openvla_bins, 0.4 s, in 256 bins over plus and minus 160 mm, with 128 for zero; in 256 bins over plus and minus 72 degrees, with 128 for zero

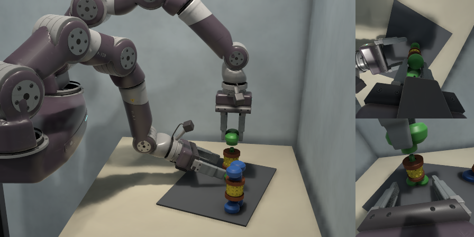R 113 135 1247, 91 35 21, 8 34 -94, 87. L 152 46 1214, 0 94 33, 99 6 -16, 36. Base. Camera 587, 1 -94 -33

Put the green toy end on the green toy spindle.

148 141 130 128 128 128 236 128 128 128 128 128 128 82 128 128 128
